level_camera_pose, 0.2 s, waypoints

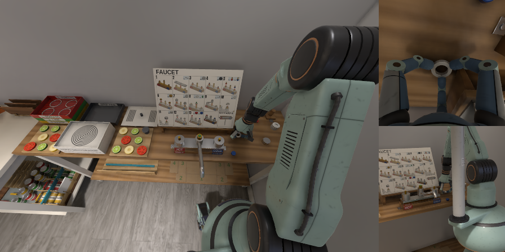R 285 676 398, -4 100 2, -91 -5 42, 34, tips 0 -26 132, 22 12 132, -21 12 132. Base. Camera 689, 0 82 57, 100 0 0
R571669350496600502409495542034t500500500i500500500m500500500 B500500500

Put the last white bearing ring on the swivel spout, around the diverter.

R571665348496600502410495543019t500502499i496498498m504498497
